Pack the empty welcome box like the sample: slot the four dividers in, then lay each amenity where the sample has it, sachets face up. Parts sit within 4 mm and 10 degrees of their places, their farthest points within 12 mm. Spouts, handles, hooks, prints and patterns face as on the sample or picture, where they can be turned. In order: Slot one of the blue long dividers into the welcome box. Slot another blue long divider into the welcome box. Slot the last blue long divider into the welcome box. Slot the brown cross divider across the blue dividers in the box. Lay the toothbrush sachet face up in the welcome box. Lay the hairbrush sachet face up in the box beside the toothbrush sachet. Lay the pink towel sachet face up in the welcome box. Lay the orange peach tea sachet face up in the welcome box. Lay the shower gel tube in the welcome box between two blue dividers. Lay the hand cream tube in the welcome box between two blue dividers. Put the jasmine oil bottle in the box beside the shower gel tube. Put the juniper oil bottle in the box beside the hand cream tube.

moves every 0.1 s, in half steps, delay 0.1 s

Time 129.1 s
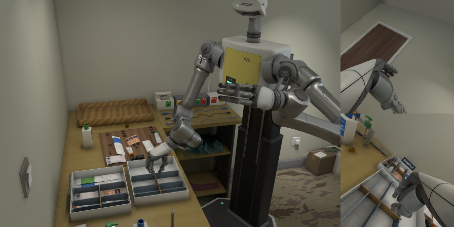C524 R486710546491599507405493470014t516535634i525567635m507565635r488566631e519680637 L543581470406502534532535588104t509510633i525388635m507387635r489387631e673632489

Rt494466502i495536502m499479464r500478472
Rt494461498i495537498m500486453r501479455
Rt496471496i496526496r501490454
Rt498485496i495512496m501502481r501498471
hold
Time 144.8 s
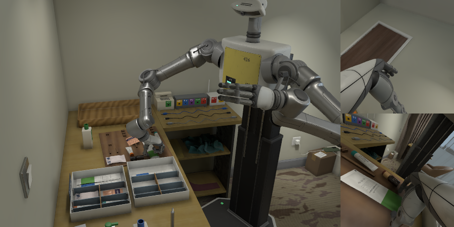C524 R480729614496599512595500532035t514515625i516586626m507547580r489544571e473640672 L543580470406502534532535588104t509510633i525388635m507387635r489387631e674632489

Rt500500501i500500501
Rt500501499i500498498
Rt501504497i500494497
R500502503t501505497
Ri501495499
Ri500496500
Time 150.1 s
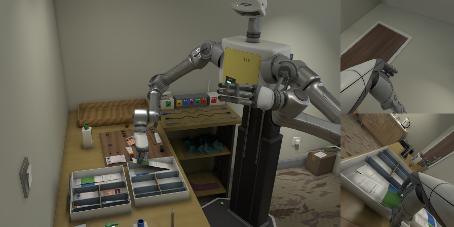C524 R466718578485599496523499403023t515523622i517576623m507548571r489546563e485652688 L543580470406502534532535588104t509510633i525388635m507387635r489387631e674632489

Rt500502499i500498499
Ri500498500m500500502r500499501
Rt500500501i500501501m500499503r500499502
Rt499497502i499506503m500499506r500499505
Rt499494503i499509503m500499507r500499506
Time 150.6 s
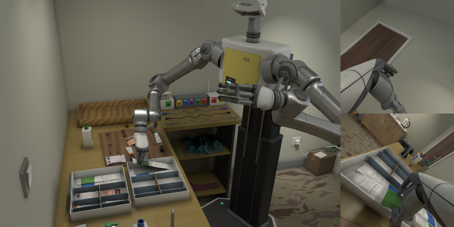C524 R466718578485599495523499403023t515522622i517576624m507548573r489545564e485652688 L543581470406502534532535588104t509510633i525388635m507387635r489387631e673632489

Rt499494502i499509503m500500506r500499506
Ri500505501
Rt499498501
hold
hold
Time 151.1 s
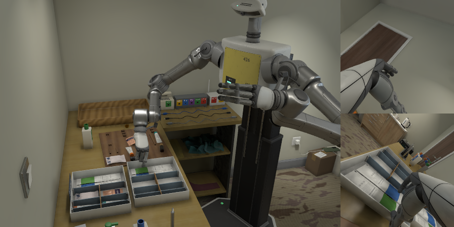C524 R466718578485599496523499403035t514516626i516586627m507547580r489544571e485652688 L543580470406502534532535588104t509510633i525388635m507387635r489387631e673632489

R501480502
R501460502
R501450502
R501456502
R500472503
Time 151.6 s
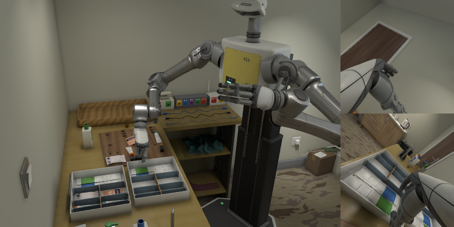C524 R466710578485599495522499403035t514516626i516586627m507547580r489544571e483649690 L543580470406502534532535588104t509510633i525388635m507387635r489387631e673632489

hold
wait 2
Rt500499500i500501501
Rt498495504i499507505
Rt497486508i499517508
Rt496479507i500522506
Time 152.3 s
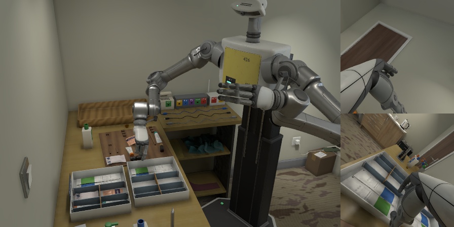C524 R466709578485599495523499403040t513513628i516591630m507547580r489544571e482648690 L543580470406502534532535588104t509510633i525388635m507387635r489387631e673632489

Rt497481503i501517502
Rt498489500
hold
Rt499497500i500501500
hold
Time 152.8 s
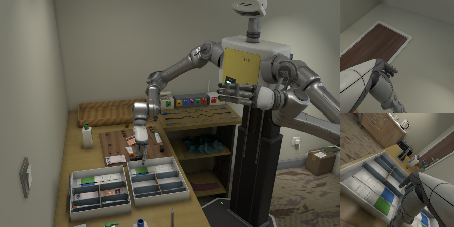C524 R466709578485599495523499403072t509491633i516612634m507547580r489544571e482648690 L543580470406502534532535588104t509510633i525388635m507387635r489387631e673632489

hold
R481498518t500504501i500495501
R461498537t501505501
R437498556497500500500i500496501
R428500566i500497500
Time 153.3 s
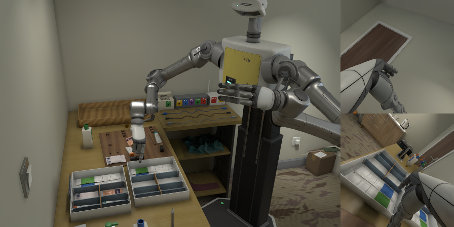C524 R461709583485599495523499403068t509493634i516608635m507547580r489544571e482646692 L543581470406502534532535588104t509510633i525388635m507387635r489387631e673632489

R419500571498498501500i500497500
R420500570498498501500
R428512564t499501500i500496501
R442528552498500501500t500513502i501484502m500500497r500500497
R467544532t500501500i500501500m499500500r500499500
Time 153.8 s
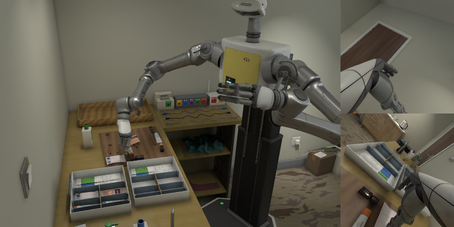C524 R440712600485599493524497403060t510497635i516600636m507547580r489544571e479634700 L543580470406502534532535588104t509510633i525388635m507387635r489387631e674632489

R489548514t500502500i500499500m500500501r500500501
R501534502t499508500i500494500m500500499r500500499
Rt500497499i500504499m500500501r500501501
Rt500497499
hold
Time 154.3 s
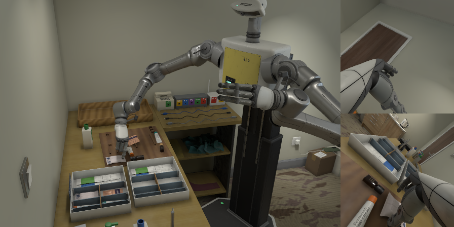C524 R438719602484599493524497403058t510500635i516601636m506547580r489544571e480637699 L543580470406502534532535588104t509510633i525388635m507387635r489387631e674632489

R503500503i500500499
R501516502t501503500i500495500
R501532502501498502500i500495500
R501540502i500496500
R501536502t501503500
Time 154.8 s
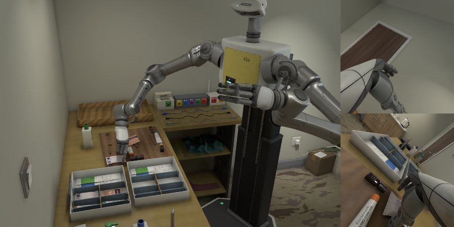C524 R438723602484598493524498403056t510501634i516599635m506547581r489544572e480639698 L543580470406502534532535588104t509510633i525388635m507387635r489387631e674632489

R503522500t501503500
Rt500501500i500497500
R501500502t500508500i500490500m501500498r500500498
Rt500502500i499500500m501500500r500499500
Rt500501500i500499500
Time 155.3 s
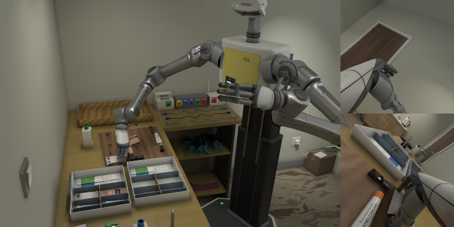C524 R438727602484598494525498403048t511505634i516591635m507547579r489544571e481642696 L543580470406502534532535588104t509510633i525388635m507387635r489387631e674632489

Rt500502500i500498500m500500501r500500501
Rt500504500
Ri500495500
Ri500495500
Rt501504500i500495500
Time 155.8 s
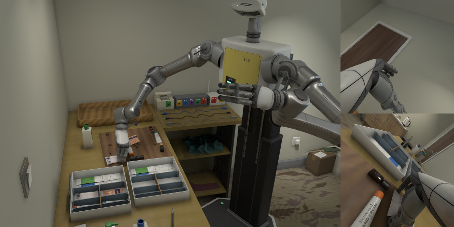C524 R438727602484598494525498403046t511506634i516588635m507547580r489544572e481642696 L543580470406502534532535588104t509510633i525388635m507387635r489387631e673632489

Ri500495500
Rt500503500i500497500
Rt500507500i501493499m500500497r500500497
Rt500509500i501492499
Rt501510500i501492499m500500496r500500497
Rt500510500i500493500m500500497r500500497
Rt500510500m500500497r500500497
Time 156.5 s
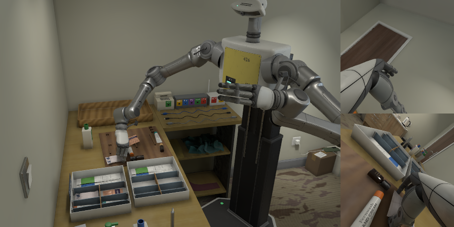C524 R438727602484598494525498403043t511506634i517585635m507547577r489544568e481642696 L543580470406502534532535588104t509510633i525388635m507387635r489387631e673632489

Rt500510500i500493500m500500497r500500497
Rt501511500m500500497r500500497
R500496500t501511500i501493499m500500497r500501497
R500474500t500510500m500500497r500501497
R502448499t500509500i501492499m500500497r500501497
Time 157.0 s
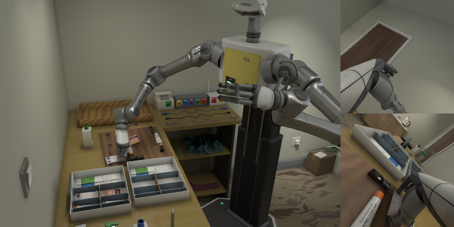C524 R438727602484598494525498403041t512509634i516584635m507547572r489544564e481641696 L543581470406502534532535588104t509510633i525388635m507387635r489387631e673632489

R506426495499500498500t500509500m500500497
R515420483501500494500t500508500m500501498r500501498
R528432459503502487500t500508500m500501498
R544454433505502481500t499508500r500502499
R553474416507502477500t499508499m500501499
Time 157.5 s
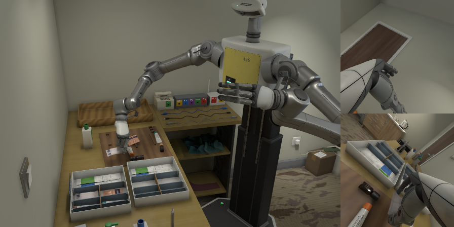C524 R441711598487599494524497403040t512510634i517583635m507548569r489546561e478635698 L543580471406502534532535588104t509510633i525388635m507387635r489387631e674632489

R558482409505502475500t499508499
R559484411505504475500t499508499i500492499
R560484412505504475500t499508500
R559484414505504475500t499507500
R559484414505502475500t499507500
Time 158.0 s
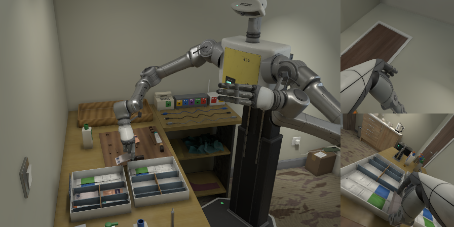C524 R458706573511599500520498402039t512511634i516583635m507549568r489547560e473640676 L543580470406502534532535588104t509510633i525388635m507387635r489387631e674632489

R556486413507502477500t499507500e494508410
R557486412507502477500t499508500e496504410
R556486413505504478500t499509499i501492499
R553492423504504479500t499509499
R537510447501502486500t499509499
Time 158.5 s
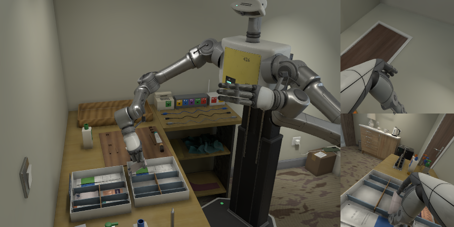C524 R471703553530595505518500402038t512511634i516582635m507549568r489547560e473642658 L543581470406502534532535588104t509510633i525388635m507387635r489387631e674632489

R518530478t499508499
R505526496499500498500t499508499
R501510504t499508499i501491499
Rt499508500
Rt498507500
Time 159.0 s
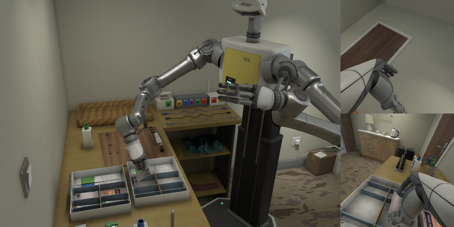C524 R477707545537593506517500402037t512512634i517582635m507549568r489547560e475645650 L543580470406502534532535588104t509510633i525388635m507387635r489387631e674632489

R500500503t498508500
R502510509494506505500t498508499i500493499
R503522513488510510500t498509499
R504532515t498509499
R502534509495502504500t498508500
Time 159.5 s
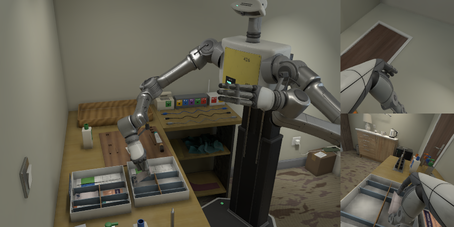C524 R477710546533594500513495401037t512512634i516581635m507549568r489547560e477648655 L543581470406502534532535588104t509510633i525388635m507387635r489387631e674632489

R501534502t498508500
R500532500t498508500
R501520502t498508499i501493499
Rt498508499
Rt497508499
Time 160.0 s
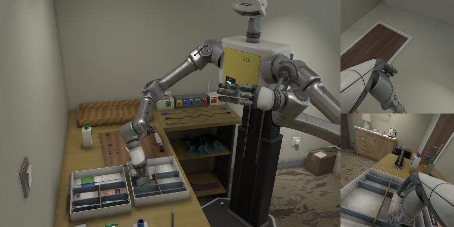C524 R477718546532595499513495401037t512512634i516581635m507549568r489547560e479651654 L543581470406502534532535588104t509510633i525388635m507387635r489387631e674632489

Rt498508499
Rt498506500i501495500
Rt499502500i500498500
Rt500499500i500501500
hold
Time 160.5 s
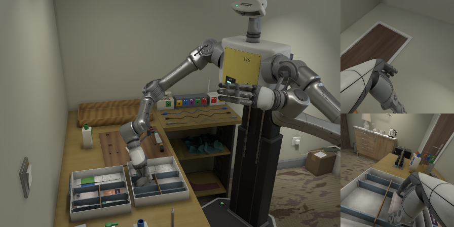C524 R477718547532595499513495401038t512511634i517582635m507549568r489547560e479651654 L543581470406502534532535588104t509510633i525388635m507387635r489387631e674632489

Rt500499500i500501500
Rt500499500
Rt500497500i500503500
Rt499494500i500509500m500499504r500498503
Rt499491500i500515500m500498507r500497507
Rt499494500i500511500m500498508r500497507
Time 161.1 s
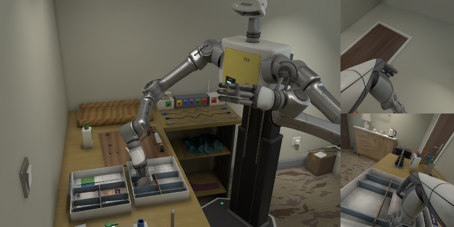C524 R477717547532595499513495401044t511507634i516587635m507549568r489547561e479651654 L543581470406502534532535588104t509510633i525388635m507387635r489387631e674632489

Rt500498500m500499508r500498507
Rt500502500r500499505
Rm500501504
Rt500502500
hold
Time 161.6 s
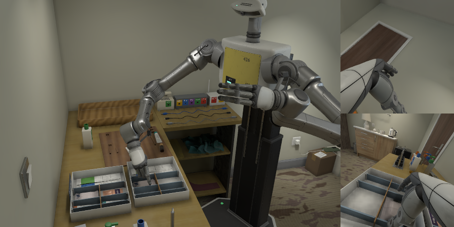C524 R477717547532595499513495401053t511503634i516598635m507547580r489543571e479651654 L543581470406502534532535588104t509510633i525388635m507387635r489387631e674632489

hold
R501472504t500497500i500504500
R497448513500496500500t499494500i500507500
R487448544497480500500
R478468580493464498500
R469486605492452496500
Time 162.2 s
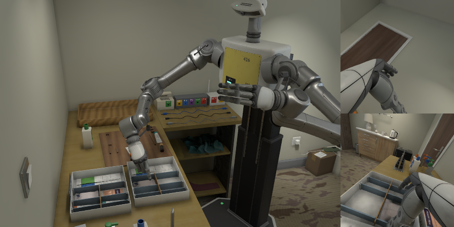C524 R476710550532595500518494402061t510499634i516604635m507547580r489543571e476648657 L543581470406501534532535588104t509510633i525388635m507387635r489387631e674632489

R467494615492446496500
R468498613493442495500
R469498611493442495500
R471498606493442495500
R471498606493444495500e487478497
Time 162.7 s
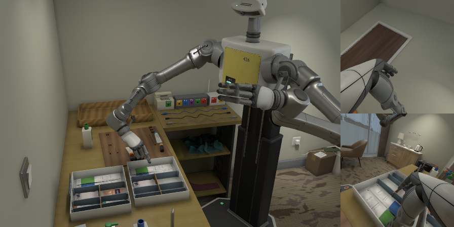C524 R467709580532594509563486424062t510498634i516605635m507547580r489543571e473642666 L543580470406502534532535588104t509510633i525388635m507387635r489387631e674632489

R471498606493442495500
R472498608492442496500
R473500607493442498500
R472500608495444497500
R470498609495442497500e487472503
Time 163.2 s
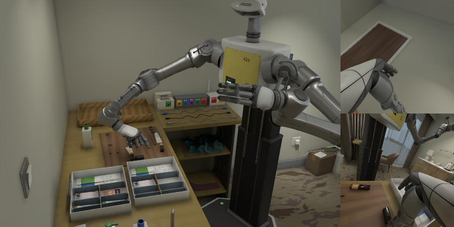C524 R460709607527595516591480465062t510498634i516605635m507547580r489543571e471638669 L543580470406502534532535588104t509510633i525388635m507387635r489387631e674632489

R470498609495442497500e479454506
R470498612493442498500e476442512
R471500614493444498500e477440513
R472510611495448497500e486454514
R476522597496456498500e492476509
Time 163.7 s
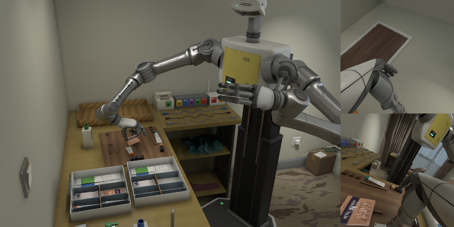C524 R452709635520596522596477513062t510498634i516605635m507547580r489543571e466625674 L543580470406502534532535588104t509510633i525388635m507387635r489387631e674632489

R485540561497472500500e496500488
R493548526e500518472
R501538504
hold
hold
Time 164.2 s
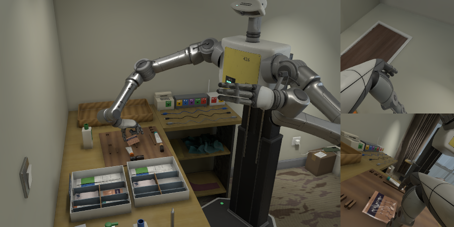C524 R449718645517596523593476529062t510498634i516605635m507547580r489543571e466626672 L543580470406502534532535588104t509510633i525388635m507387635r489387631e674632489

R501498502500500500500
hold
hold
hold
hold
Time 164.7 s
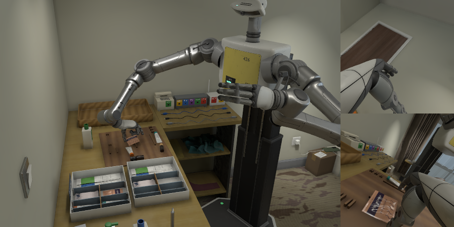C524 R449718645517596523593476529062t510498634i516605635m507547580r489543571e466626672 L543580470406502534532535588104t509510633i525388635m507387635r489387631e674632489

hold
Rt500498500i500502500
Rt499495500i500505500
Rt499493499i500506499
Ri500505499
R501498502
hold
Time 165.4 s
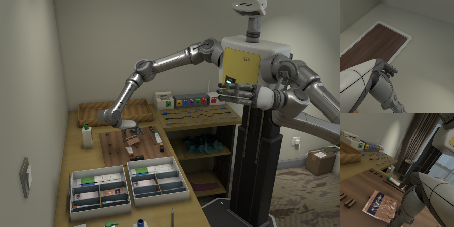C524 R449718645517596523593476529073t509491633i516612634m507547580r489543571e466626672 L543580470406502534532535588104t509510633i525388635m507387635r489387631e674632489

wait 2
Rt501506501i500497501
Rt502510501i500493501
Rt502512501i500490501
Rt502511500i500489500
Rt501504500i500495500
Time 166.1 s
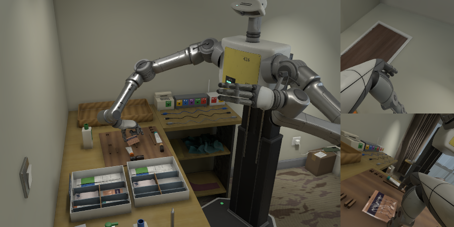C524 R449718645517596523593476529056t511503634i516602635m507547580r489543571e466626672 L543580470406502534532535588104t509510633i525388635m507387635r489387631e674632489

Rt501503500i500495500
Rt500503500
Rt501512500i501489501m500500498r500501499
Rt500501500i500499500m500499500r500500501
Ri500500499r500500501
Ri499504499m500500501
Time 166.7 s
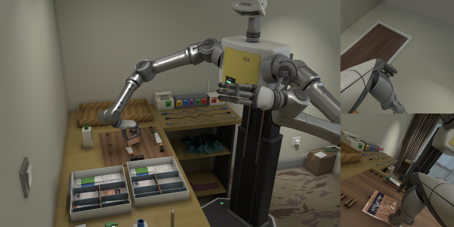C524 R449718645517596523593476529046t512509634i517594636m507547580r489543571e466626672 L543580470406502534532535588104t509510633i525388635m507387635r489387631e674632489

hold
hold
hold
R501510504491500505500
R502522506486500509500
R503530507488500507500
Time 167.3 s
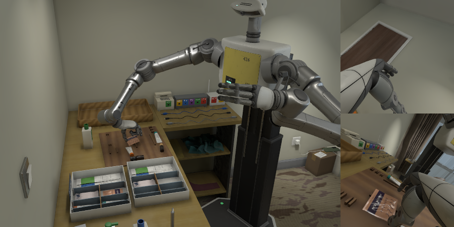C524 R449720645515597520593479530049t511507634i516596635m507547580r489543572e467626673 L543581470406502534532535588104t509510633i525388635m507387635r489387631e674632489

R504532505
R501522502
hold
hold
Rt500499500
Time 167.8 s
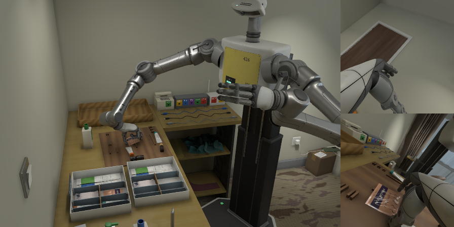C524 R449725645513598516594482531049t511507634i516596635m507547580r489543572e468629674 L543581470406502534532535588104t509510633i525388635m507387635r489387631e674632489

R503500503t500501500i500497499
R503502503t501504497i500493495
R503506500t501504497
R503510500t501505495i500496496
R504510502t500503499i500498500r500500499
Rt501507500i501494500m500500497r500500497
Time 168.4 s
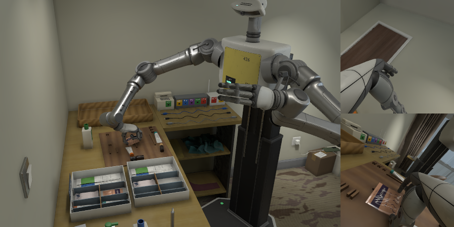C524 R449726645513598516594483531040t513511630i516589630m507547580r489543572e468629674 L543580470406502534532535588104t509510633i525388635m507387635r489387631e674632489

Rt500507500i501494499
Rm500500496r500500497
Rt500505499m500500497r500500497
Rt500504500m500500497r500500497
R503506503t500504500m500500497r500500497
